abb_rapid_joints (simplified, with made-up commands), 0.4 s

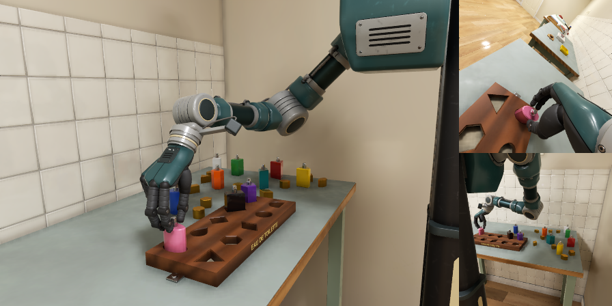R joints 44 -1 -76 85 50 -61 -14, 369 275 81, 0 0 -100, 1 100 0, 28, tips 14 25 124, 23 68 125, 6 68 126, -10 43 56, -22 41 51. Torso joints 844. Base. Camera -19 734 316, 49 -85 -18, -87 -49 -3
MoveAbsJ [43.7,-1.2,-76.1,85.5,50.3,-60.8,-13.5], v10, fine, tool0;
g_MoveTo 28.0;
Set_thumb [13.6,24.8,124.3];
Set_index [23.3,67.9,125.4];
Set_middle [6.0,67.7,125.5];
Set_ring [-9.7,42.6,56.0];
Set_little [-21.9,41.5,50.8];
Set_torso [844.0];
Set_base [0.0,0.0,0.0];

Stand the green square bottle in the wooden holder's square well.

MoveAbsJ [46.0,8.4,-71.6,95.8,56.2,-65.4,-14.7], v200, fine, tool0;
g_MoveTo 45.8;
Set_thumb [14.6,16.0,124.3];
Set_index [23.3,77.3,125.5];
Set_middle [6.0,77.1,125.6];
Set_ring [-9.6,40.7,63.9];
Set_little [-21.1,39.6,57.5];
